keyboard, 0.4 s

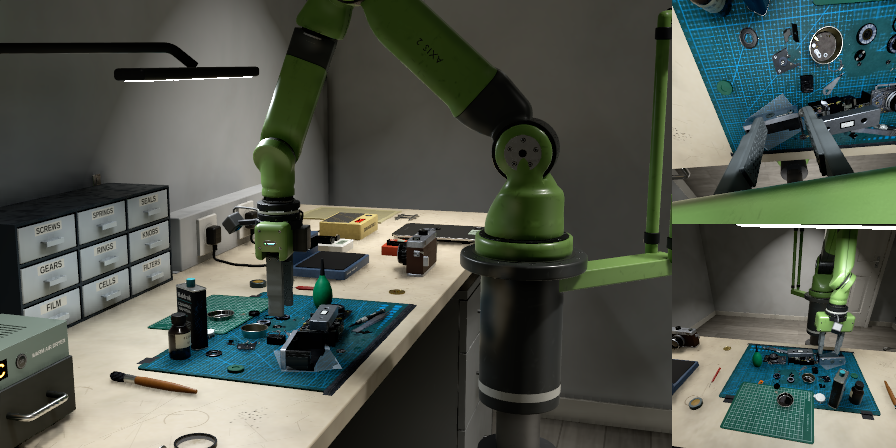R -87 363 1266, 0 100 0, 18 0 98, 47. Camera 432, 0 18 98, 100 1 0

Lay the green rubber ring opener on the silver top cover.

> a46 f14 s59 x17
